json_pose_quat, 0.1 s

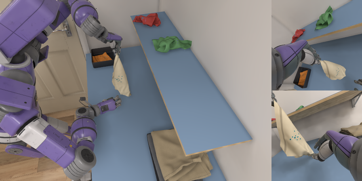R 416 38 874, 42 75 -51, 91 -32 28, 21, tips 14 28 125, 21 64 127, 4 64 125, -12 64 122. L 474 154 1111, 0 1 -100, -86 -51 -1, 0, tips 15 -41 126, 23 -51 126, 4 -49 126, -13 -47 122. Base. Camera 416 -625 1700, 13 64 -76, 97 -23 -3
{"right": {"position": [0.416, 0.038, 0.874], "rotation": [0.177, -0.668, -0.556, -0.462], "gripper": 0.021, "thumb": [0.014, 0.028, 0.125], "index": [0.021, 0.064, 0.127], "middle": [0.004, 0.064, 0.125], "ring": [-0.012, 0.064, 0.122]}, "left": {"position": [0.474, 0.154, 1.111], "rotation": [0.006, -0.870, 0.494, 0.004], "gripper": 0.000, "thumb": [0.015, -0.041, 0.126], "index": [0.023, -0.051, 0.126], "middle": [0.004, -0.049, 0.126], "ring": [-0.013, -0.047, 0.122]}, "base": [0.000, 0.000, 0.000]}

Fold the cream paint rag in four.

{"right": {"position": [0.417, 0.034, 0.876], "rotation": [0.182, -0.668, -0.557, -0.459], "gripper": 0.023, "thumb": [0.015, 0.028, 0.125], "index": [0.021, 0.066, 0.126], "middle": [0.004, 0.065, 0.125], "ring": [-0.013, 0.067, 0.122]}, "left": {"rotation": [0.006, -0.838, 0.546, 0.003], "thumb": [0.016, -0.062, 0.118], "index": [0.020, -0.040, 0.121], "middle": [0.004, -0.043, 0.123]}}
